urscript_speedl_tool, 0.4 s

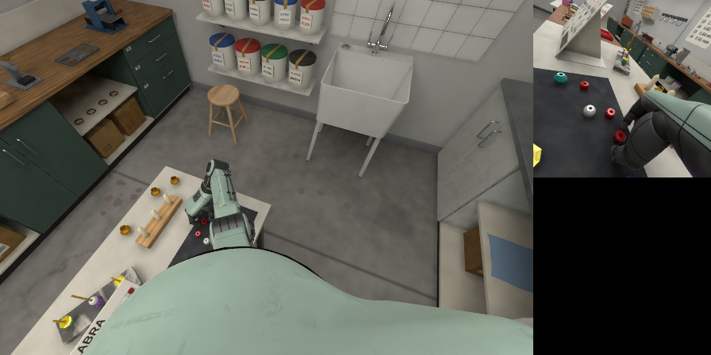R -265 933 413, 7 99 -14, -89 0 -45, 19, tips 19 30 149, 20 83 150, 8 52 89, -13 49 80. Base. Camera 953, 0 83 56, 100 0 0

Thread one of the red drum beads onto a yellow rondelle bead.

speedl(in_tool([0.000, 0.000, 0.000, 0.00, 0.00, 0.00]), a=5)
rq_move(232)
set_thumb([-0.001, 0.018, 0.000])
set_index([0.000, -0.010, 0.000])
set_middle([0.000, 0.000, 0.000])
set_ring([0.000, 0.000, 0.000])
set_base([0.000, 0.000, 0.000])
